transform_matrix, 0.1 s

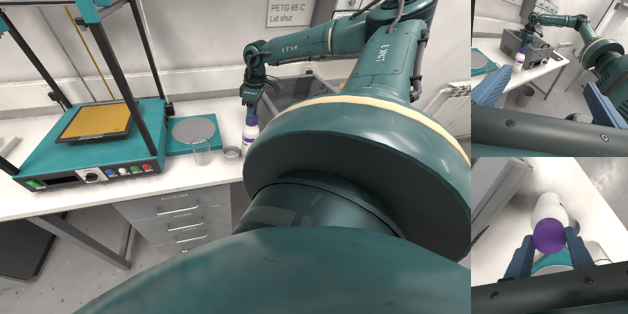R 331 -568 1043, 0 0 -100, -23 97 0, 42. L 382 83 1271, -25 -96 -7, -95 24 20, 100. Camera 73 -67 1415, 38 -58 -72, -84 -55 0
right matrix: -0.972 -0.235 0.003 0.331 -0.235 0.972 0.000 -0.568 -0.003 -0.001 -1.000 1.043; gripper: 0.042
left matrix: 0.177 -0.951 -0.254 0.382 -0.117 0.236 -0.965 0.083 0.977 0.200 -0.069 1.271; gripper: 0.100

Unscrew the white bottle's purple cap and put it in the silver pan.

right gripper: 0.032
